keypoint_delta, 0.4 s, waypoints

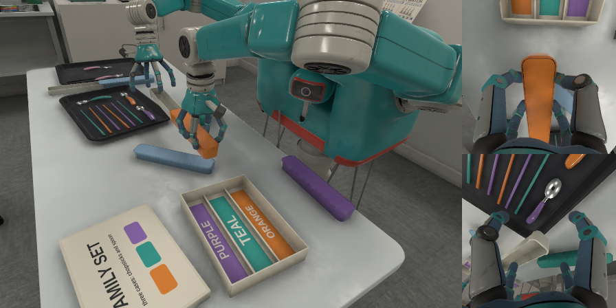R -229 351 871, 13 97 -23, 85 1 52, 117, tips 0 -65 123, 65 0 124, 0 65 124, -65 0 124. L -51 356 579, 1 100 0, -25 1 -97, 57, tips 0 35 123, 35 0 122, 0 -35 122, -35 0 122. Base. Camera 455, 3 57 82, 100 -6 0

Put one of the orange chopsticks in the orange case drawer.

R495461506524500515476499486t500511500i482500500m500482500r518500500 L500500500503500514495500485t500474490i462498481m502537482r538498482
